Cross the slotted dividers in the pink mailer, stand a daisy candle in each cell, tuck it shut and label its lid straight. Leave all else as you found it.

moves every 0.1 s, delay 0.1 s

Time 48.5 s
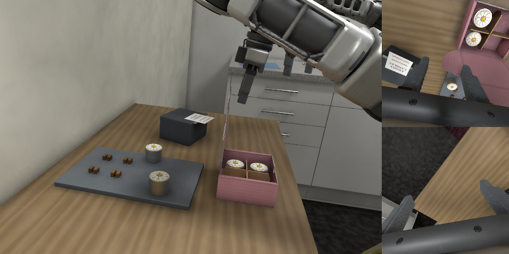C520 R582534475500600500425500434110e649490499 L533546438483599503483500401054e510486372

L451507507500500501504
L451516499
L454523494500500500503
L456526491
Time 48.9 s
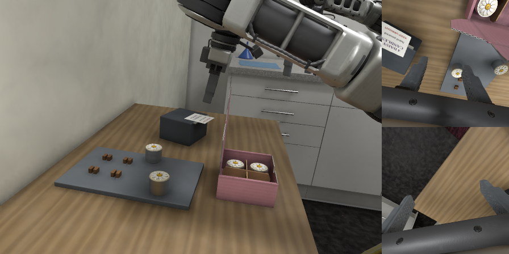C520 R582534475500600500425500434110e649491499 L512550439483599502483500401061e507491368

L458528490
L459530488
L461530487501500501504e495513487
L464529488
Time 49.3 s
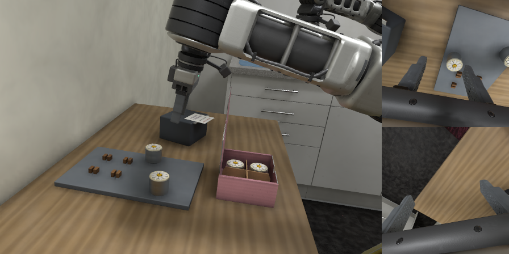C520 R582534475500600500425500434110e649491499 L494563433483599502483500401065e504499361

L470523490
L478518492500500500500
L487510495
L495504498
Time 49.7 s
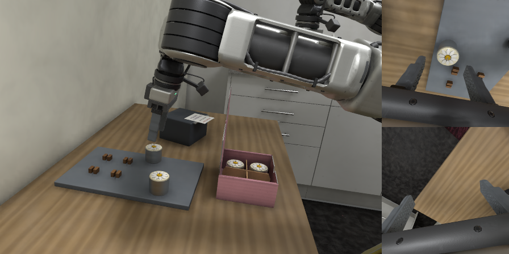C520 R582534475500600500425500434110e649491499 L483572428483599503483500401065e502504357

hold
hold
L501509500500500500496
L501519499500500500493
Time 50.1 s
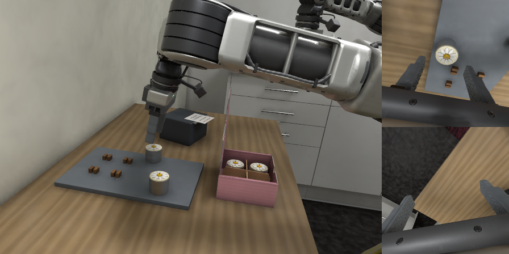C520 R582534475500600500425500434110e649491499 L482573428483598503483500401065e502504357

L500522499
L500518500
L500510500
L500503500
